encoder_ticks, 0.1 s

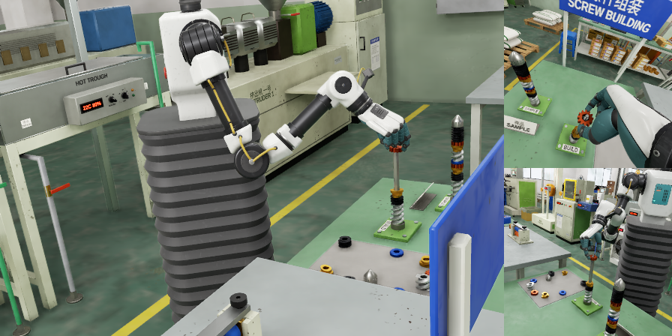R joints 12 13 117 -3 -90 55, 490 -309 249, 26 25 -93, 68 -73 0, 18, tips 15 24 124, 16 69 125, 7 44 65, -10 42 58, -21 41 52. Torso joints 410. Base. Camera 38 -1714 728, 4 94 -33, 99 -8 -11
2183,2191,3383,2016,1027,2672,18,15,24,124,16,69,125,7,44,65,-10,42,58,-21,41,52,410,0,0,2048

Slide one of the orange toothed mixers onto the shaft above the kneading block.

2136,2177,3335,1998,1122,2682,3,16,30,123,16,63,124,7,44,65,-10,42,58,-21,41,52,410,0,0,2048
